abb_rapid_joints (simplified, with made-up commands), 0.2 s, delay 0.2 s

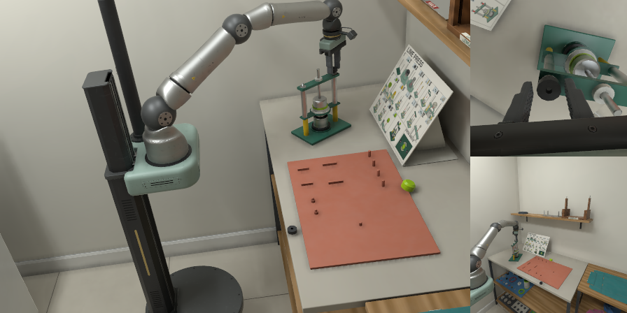R joints -27 53 -13 47 10 81 62, 678 260 243, 0 0 -100, -69 -72 0, 40. Torso joints 590. Base. Camera 310 -1575 1086, -2 84 -54, 99 -6 -13
MoveAbsJ [-27.1,53.5,-12.6,46.5,10.2,80.6,61.5], v10, fine, tool0;
g_MoveTo 39.8;
Set_torso [589.9];
Set_base [0.0,0.0,0.0];

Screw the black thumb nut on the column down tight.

MoveAbsJ [-24.5,53.3,-6.0,46.1,4.8,80.7,10.6], v150, fine, tool0;
Set_torso [588.6];
Set_base [0.0,-0.1,0.0];
